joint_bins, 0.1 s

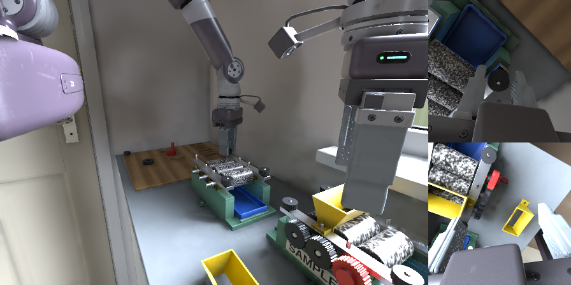R joints 19 32 12 113 1 23 35, 401 -303 211, 0 0 -100, -81 -58 0, 94. L joints -11 43 43 61 0 33 132, 496 102 104, -1 0 -100, 86 52 -1, 34. Torso joints 880. Base. Camera 177 -414 304, 45 85 -28, 88 -47 0

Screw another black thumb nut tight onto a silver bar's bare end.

128 128 128 128 128 128 128 255 128 129 127 128 129 128 158 91 128 128 128 128
